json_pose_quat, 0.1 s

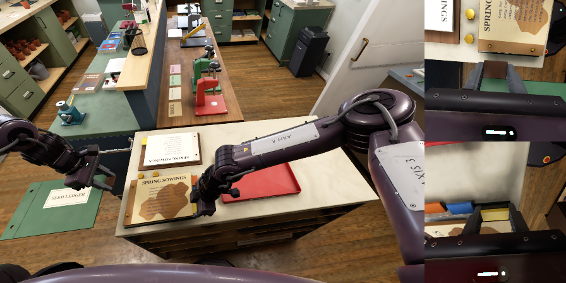R 341 80 33, -7 34 -94, -98 -20 0, 44. L 377 381 119, 7 -34 -94, -98 -20 0, 39. Base. Head 4 50. Camera 132 9 665, 63 5 -77, 7 -100 0
{"right": {"position": [0.341, 0.080, 0.033], "rotation": [0.111, -0.763, 0.623, 0.135], "gripper": 0.044}, "left": {"position": [0.377, 0.381, 0.119], "rotation": [0.110, 0.764, -0.621, 0.137], "gripper": 0.039}, "base": [0.000, 0.000, 0.000], "head": [0.074, 0.880]}

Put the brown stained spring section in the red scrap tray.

{"right": {"position": [0.341, 0.079, 0.032], "rotation": [0.162, -0.749, 0.611, 0.196], "gripper": 0.041}, "left": {"position": [0.376, 0.381, 0.119], "rotation": [0.109, 0.764, -0.622, 0.134], "gripper": 0.026}}
